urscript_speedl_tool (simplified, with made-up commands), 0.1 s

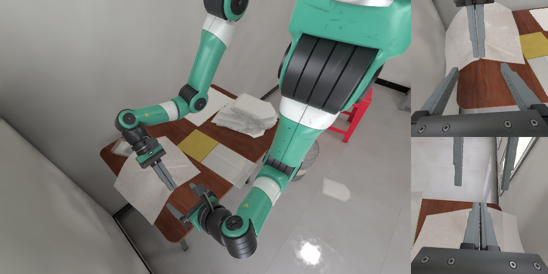R -120 561 286, 50 69 -51, -71 0 -70, 2. L -84 554 247, -58 56 59, 71 0 70, 80. Base. Camera 1456, -2 75 66, 100 2 0

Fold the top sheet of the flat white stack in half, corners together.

right: speedl(in_tool([0.000, 0.000, 0.000, 0.00, 0.00, 0.00]), a=5)
right: rq_move(250)
left: speedl(in_tool([0.032, 0.001, 0.048, 0.12, 0.08, -0.13]), a=5)
left: rq_move(0)
set_base([0.000, 0.000, 0.00])
